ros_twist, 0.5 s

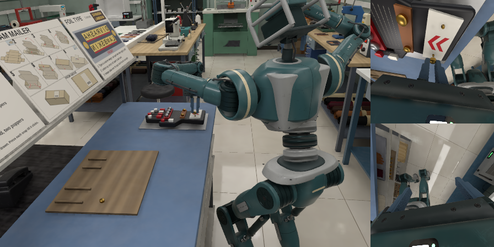R 312 -310 321, 0 0 -100, 0 -100 0, 110. L 419 182 72, -35 24 -90, -56 -83 0, 14. Base. Camera -787 800 646, 82 -38 -43, -44 -90 -5

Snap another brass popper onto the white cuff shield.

right_twist: {linear: {x: 0.000, y: 0.000, z: 0.000}, angular: {x: 0.00, y: 0.00, z: 0.00}}
right_gripper: {position: 0.110}
left_twist: {linear: {x: 0.000, y: 0.001, z: -0.020}, angular: {x: 0.00, y: 0.00, z: 0.00}}
left_gripper: {position: 0.007}
cmd_vel: {linear: {x: 0.000, y: 0.000}, angular: {z: 0.000}}
